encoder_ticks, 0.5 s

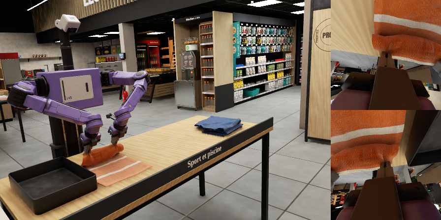R joints 90 30 62 95 -33 -94 84, 365 -105 903, -56 2 -83, -2 -100 -1, 5. L joints 91 20 61 90 -29 -94 84, 368 63 903, -56 2 -83, -2 -100 -1, 5. Torso joints 830. Base. Camera 1599 -706 1361, -70 68 -20, 71 71 -7
3071,2389,2758,3132,1678,977,3008,5,3081,2281,2745,3069,1718,982,3008,5,830,0,0,2048

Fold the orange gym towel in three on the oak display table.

2983,2293,2766,2899,1760,882,2931,7,2991,2189,2741,2829,1801,883,2924,6,829,0,0,2048
